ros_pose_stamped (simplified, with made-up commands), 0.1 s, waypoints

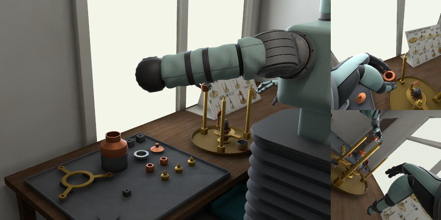R 378 -370 152, 36 52 -78, 44 64 63, 81, tips 13 -9 103, 20 89 104, 5 89 105. L 429 6 278, -4 -64 -77, -100 7 0, 25, tips 12 -19 105, 20 -56 105, 5 -57 105. Base. Camera -409 1063 698, 66 -66 -36, -71 -70 0
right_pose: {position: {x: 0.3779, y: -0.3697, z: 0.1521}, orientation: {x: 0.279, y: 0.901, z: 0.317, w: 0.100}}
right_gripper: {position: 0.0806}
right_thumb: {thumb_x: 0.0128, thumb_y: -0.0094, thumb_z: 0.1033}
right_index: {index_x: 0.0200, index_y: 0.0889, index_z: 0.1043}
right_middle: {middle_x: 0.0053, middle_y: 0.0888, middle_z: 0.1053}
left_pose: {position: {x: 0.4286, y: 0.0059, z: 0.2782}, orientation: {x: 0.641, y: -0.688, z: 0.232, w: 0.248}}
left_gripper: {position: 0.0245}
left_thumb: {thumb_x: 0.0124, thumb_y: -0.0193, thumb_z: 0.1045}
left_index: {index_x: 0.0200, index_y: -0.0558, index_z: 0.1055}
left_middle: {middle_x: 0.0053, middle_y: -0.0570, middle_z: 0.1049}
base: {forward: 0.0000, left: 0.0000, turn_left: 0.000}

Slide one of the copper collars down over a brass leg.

right_pose: {position: {x: 0.3778, y: -0.3695, z: 0.1522}, orientation: {x: 0.279, y: 0.901, z: 0.317, w: 0.100}}
right_thumb: {thumb_x: 0.0126, thumb_y: -0.0103, thumb_z: 0.1033}
right_middle: {middle_x: 0.0054, middle_y: 0.0886, middle_z: 0.1053}
left_pose: {position: {x: 0.4157, y: -0.0449, z: 0.2788}, orientation: {x: 0.641, y: -0.688, z: 0.233, w: 0.248}}
left_gripper: {position: 0.0106}
left_thumb: {thumb_x: 0.0147, thumb_y: -0.0363, thumb_z: 0.0997}
left_index: {index_x: 0.0186, index_y: -0.0460, index_z: 0.1026}
left_middle: {middle_x: 0.0046, middle_y: -0.0503, middle_z: 0.1022}
base: {forward: 0.0001, left: 0.0000, turn_left: 0.000}
